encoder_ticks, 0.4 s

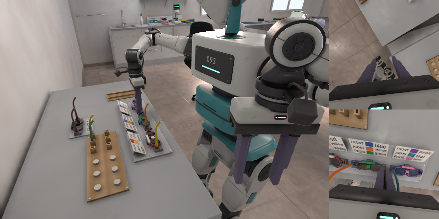R joints 114 78 -118 131 -89 83 61, 326 -315 64, -1 0 -100, -14 -99 0, 5. L joints 110 82 -81 122 -72 113 -76, 320 370 220, 0 0 -100, 87 -50 0, 60. Torso joints 368. Base. Camera 604 541 534, -39 -79 -48, -89 46 -3
3345,2930,704,3543,1037,2996,2738,5,3302,2979,1125,3433,1233,3330,1181,60,368,0,0,2048

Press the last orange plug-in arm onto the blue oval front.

3345,2930,705,3543,1038,2996,2738,18,3302,2980,1125,3433,1233,3330,1181,60,368,0,0,2048
